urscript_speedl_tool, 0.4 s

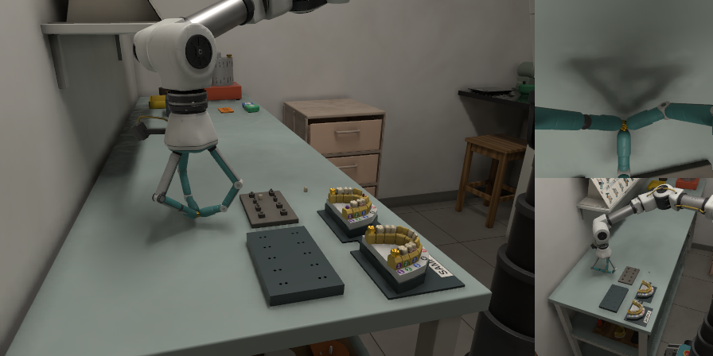R -124 313 587, 0 100 0, 53 0 85, 6, tips 0 -9 167, 9 5 167, -8 5 167. Base. Camera 311, 0 36 93, 100 1 0

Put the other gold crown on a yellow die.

speedl(in_tool([-0.001, 0.001, -0.004, 0.00, 0.00, 0.00]), a=5)
rq_move(255)
set_thumb([0.000, 0.000, 0.000])
set_index([0.000, 0.000, 0.000])
set_middle([0.000, 0.000, 0.000])
set_base([0.000, 0.000, 0.000])
